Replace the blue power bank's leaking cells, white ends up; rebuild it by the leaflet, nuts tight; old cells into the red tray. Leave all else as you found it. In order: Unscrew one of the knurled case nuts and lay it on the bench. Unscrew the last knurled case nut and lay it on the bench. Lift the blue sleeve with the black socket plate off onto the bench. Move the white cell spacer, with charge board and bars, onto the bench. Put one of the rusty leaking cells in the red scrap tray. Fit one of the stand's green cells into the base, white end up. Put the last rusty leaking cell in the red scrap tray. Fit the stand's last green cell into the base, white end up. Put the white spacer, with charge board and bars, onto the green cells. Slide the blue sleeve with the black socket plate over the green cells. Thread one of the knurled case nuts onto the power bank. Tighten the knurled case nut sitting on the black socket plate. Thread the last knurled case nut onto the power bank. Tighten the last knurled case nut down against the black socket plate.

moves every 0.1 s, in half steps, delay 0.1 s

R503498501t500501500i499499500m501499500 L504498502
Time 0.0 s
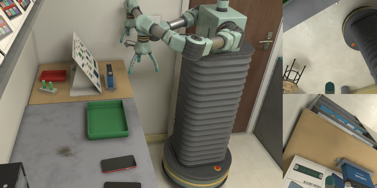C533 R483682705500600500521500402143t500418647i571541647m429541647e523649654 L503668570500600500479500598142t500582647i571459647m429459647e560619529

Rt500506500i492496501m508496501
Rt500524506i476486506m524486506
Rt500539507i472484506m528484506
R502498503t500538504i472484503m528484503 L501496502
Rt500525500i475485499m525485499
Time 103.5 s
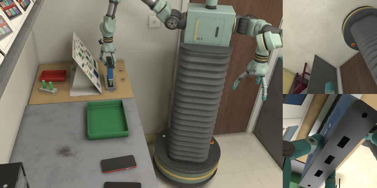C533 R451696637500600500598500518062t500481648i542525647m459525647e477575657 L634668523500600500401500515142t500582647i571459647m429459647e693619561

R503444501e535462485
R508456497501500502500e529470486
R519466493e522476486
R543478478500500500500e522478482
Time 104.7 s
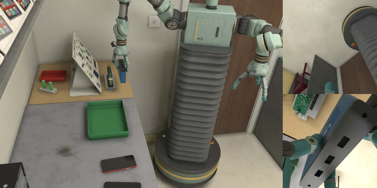C533 R473697620499600501598501518062t500481648i542525647m459525647e486570633 L634668523500600500401500515142t500582647i571459647m429459647e693619561

R508588497
R504560502
R504538502
hold
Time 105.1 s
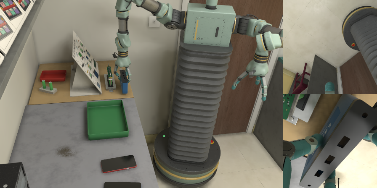C533 R475713618500600500598500518062t500481648i542525647m459525647e482584620 L634668523500600500401500515142t500582647i571459647m429459647e693619561

hold
hold
hold
hold
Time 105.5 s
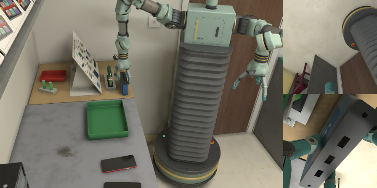C533 R475715618500600500598500518062t500481648i542525647m459525647e481586618 L634668523500600500401500515142t500582647i571459647m429459647e693619561

Rt500498499i505503500m495503500
hold
Rt500498499
Rt500498499i505503500m495503500
R502498503t500496500i505503500m495503500
Rt500496501i505502500m495502500
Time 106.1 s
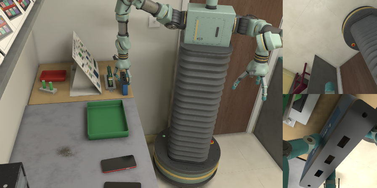C533 R475715618500600500598500518071t500479646i546528647m454528647e481586618 L634668523500600500401500515142t500582647i571459647m429459647e693619561

Rt500495501i505502500m495502500
Rt500497500
hold
Rm499500499
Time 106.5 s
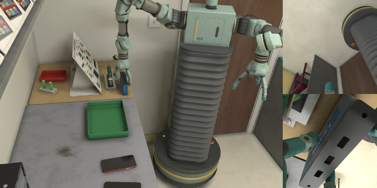C533 R475716618500600500598500518083t500473647i552531647m448531647e481586618 L634668523500600500401500515142t500582647i571459647m429459647e693619561

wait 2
R503472501m499500500
R503446501
R503414501
R502396503
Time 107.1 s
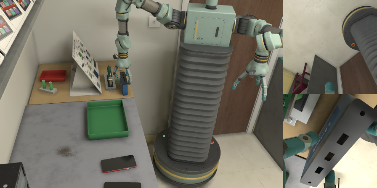C533 R475713618500600500598500518084t500473647i553531647m447531647e482583620 L634668523500600500401500515142t500582647i571459647m429459647e693619561

R502396503e531416580
R502410503
R502440503
hold
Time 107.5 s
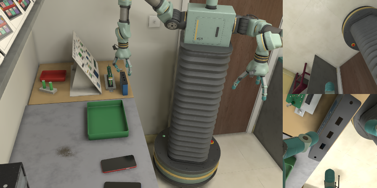C533 R475697618499600500598501518084t500473647i553531647m446531647e487569633 L634668523500600500401500515142t500582647i571459647m429459647e693619561

hold
hold
hold
hold
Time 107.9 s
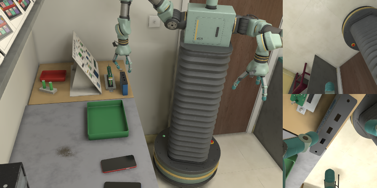C533 R475693618500600500598500518084t500473647i553531647m446531647e488567636 L634668523500600500401500515142t500582647i571459647m429459647e693619561

hold
R495500503499500503500
R480502506498502508500
R461508510498504515500
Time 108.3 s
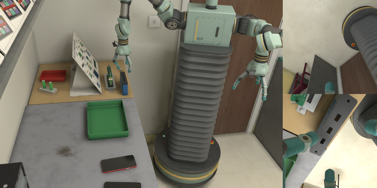C533 R475693618499600500598501518084t500473647i553531647m446531647e488567636 L634668523500600500401500515142t500582647i571459647m429459647e693619561

R443510515497504521500
R428512517496504524500
R416510520494502528500
R410506522492500529500e505528440
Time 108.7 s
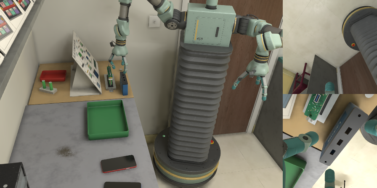C533 R467695620490599499598510516084t500473647i553531647m446531647e489568631 L634668523500600500401500515142t500582647i571459647m429459647e693619561

R409502525492498529500e510532430
R415496523492494524500e513538423
R427494523490492518500e514546418
R440490521490490511500e516552417
